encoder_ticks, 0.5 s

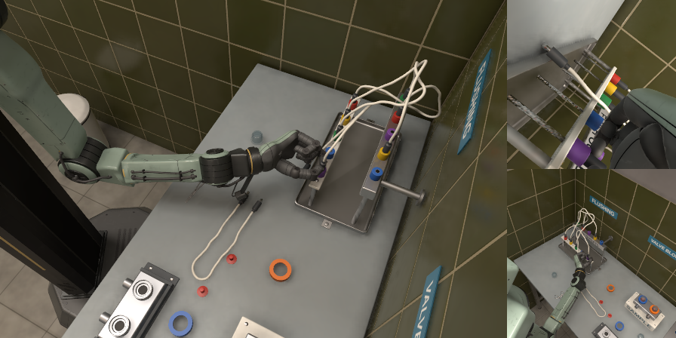R joints 13 4 101 53 -31 -143, 731 -82 1003, 90 -43 -4, 43 90 -8, 2, tips 19 41 128, 24 71 131, 8 54 75, -14 52 67. Torso joints 678. Base. Camera 522 -583 1770, 4 55 -83, 100 -7 0
2198,2090,3203,2646,1691,426,2,19,41,128,24,71,131,8,54,75,-14,52,67,678,0,0,2048

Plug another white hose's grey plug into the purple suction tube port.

2197,2091,3201,2649,1693,420,14,21,33,128,23,78,131,8,54,83,-13,48,76,678,0,0,2049
